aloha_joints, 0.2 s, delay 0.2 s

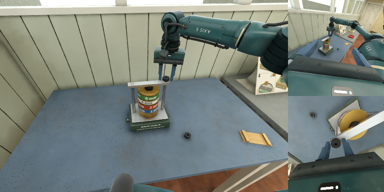R joints 104 27 -100 69 -77 92 -121, 566 -171 257, 0 0 -100, 30 95 0, 38. L joints 18 54 60 134 -48 87 1, 239 271 491, 50 -85 -16, -86 -50 -3, 110. Torso joints 460. Base. Head -8 40. Camera 113 -12 547, 76 -11 -64, -14 -99 0
[0.313, 0.943, 1.049, 2.347, -0.838, 1.526, 0.018, 1.00, 1.821, 0.475, -1.741, 1.208, -1.348, 1.599, -2.119, 0.35, 0.460, 0.000, 0.000, 0.000, -0.139, 0.700]

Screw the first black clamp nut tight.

[0.313, 0.942, 1.049, 2.346, -0.838, 1.526, 0.018, 1.00, 1.809, 0.469, -1.722, 1.199, -1.362, 1.616, -2.824, 0.35, 0.460, 0.000, 0.000, 0.000, -0.138, 0.699]
